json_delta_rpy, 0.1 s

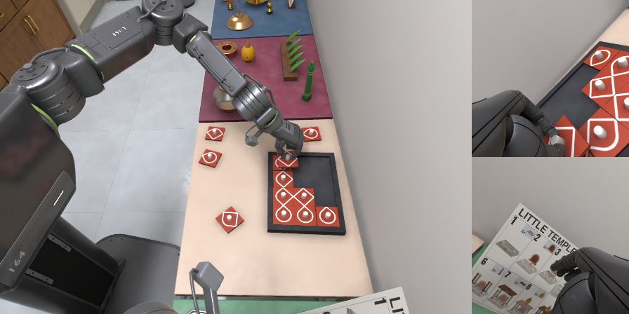R 556 -120 277, 0 0 -100, 100 0 0, 81, tips 13 -10 103, 18 89 104, 3 90 105, -11 90 102, -24 88 86. L 520 359 65, -1 0 -100, -100 -9 1, 2, tips 13 -28 104, 14 -48 106, 6 -36 54, -8 -34 49, -18 -33 44. Base. Camera 531 -122 703, -19 57 -80, 97 22 -7

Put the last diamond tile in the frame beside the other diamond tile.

{"right": {"position": {"x": 0.2, "y": -0.4, "z": -0.1}}, "left": {"position": {"x": 10.7, "y": -7.4, "z": -5.5}, "rotation": {"roll": -0.1, "pitch": -0.1, "yaw": -0.7}, "grip": 0.00, "little": {"little_x": -0.4, "little_y": -1.0, "little_z": -0.6}}}
